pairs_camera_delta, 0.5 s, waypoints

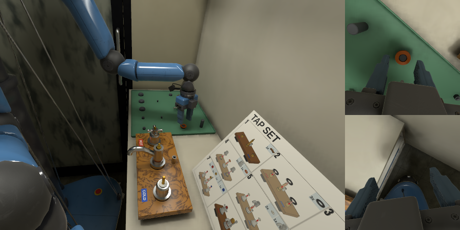R -133 280 239, 8 91 42, -66 36 -66, 94. L 57 20 805, -6 86 51, -76 29 -58, 46. Base. Camera 511, 11 -82 -56

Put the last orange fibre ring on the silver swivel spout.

R: position x=+1 y=+0 z=+0 rotation rx=+0.2 ry=-0.7 rz=-0.3 | L: position x=-4 y=+25 z=+15 rotation rx=-0.1 ry=+0.7 rz=+0.7 grip=-23 | base forward=+0 left=+0 turn_left=+0.0
